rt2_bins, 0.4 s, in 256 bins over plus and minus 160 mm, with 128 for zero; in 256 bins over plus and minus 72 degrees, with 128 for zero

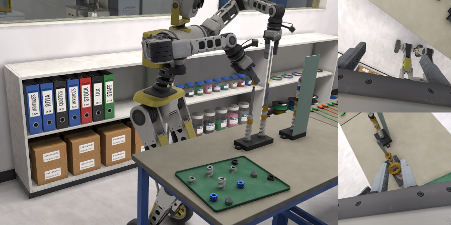R 462 -78 307, 44 50 -74, 75 -66 0, 25. L 378 317 333, 0 0 -100, 0 -100 0, 110. Base. Camera 1030 -1572 741, -51 78 -36, 83 56 4

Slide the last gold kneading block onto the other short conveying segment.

0 128 129 113 128 128 128 255 128 128 128 128 128 128 0 128 128 128
